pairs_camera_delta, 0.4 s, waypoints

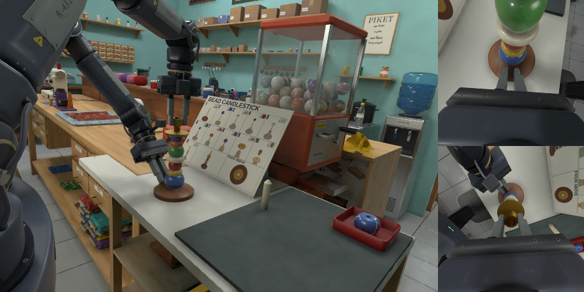R -116 -70 749, -9 96 26, 91 -3 42, 28. L -169 98 824, 46 87 -17, -59 16 -79, 13. Base. Camera 355, 9 -96 -26

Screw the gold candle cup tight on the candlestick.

R: position x=+0 y=+0 z=+0 rotation rx=+0.0 ry=-0.2 rz=+0.0 grip=+15 | L: position x=-2 y=+7 z=+2 rotation rx=+0.4 ry=-0.2 rz=+0.5 | base forward=+0 left=+0 turn_left=+0.0
